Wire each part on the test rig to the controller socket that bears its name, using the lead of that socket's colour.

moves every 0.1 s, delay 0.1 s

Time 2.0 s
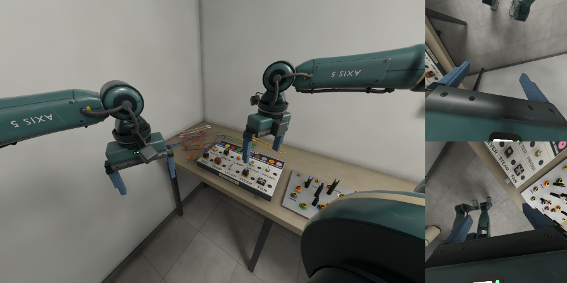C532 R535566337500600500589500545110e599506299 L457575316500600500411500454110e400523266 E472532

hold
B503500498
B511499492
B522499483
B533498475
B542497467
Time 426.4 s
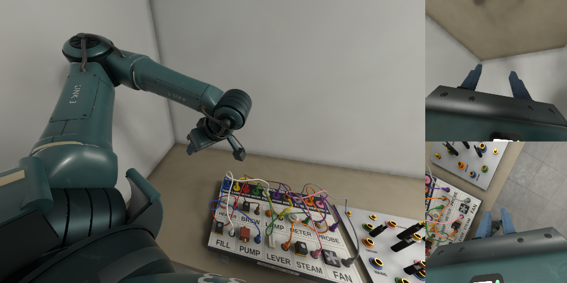C534 R594592253523597511543500410022e619529183 L486571342461579548422500437060e437510336 E540534

hold
hold
hold
hold
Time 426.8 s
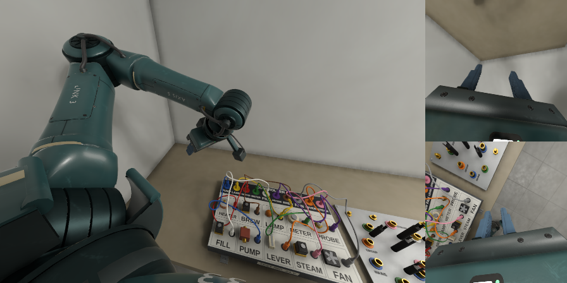C534 R594592253523597511543500410022e619529183 L486571342461578548422500437060e437510336 E540534

done
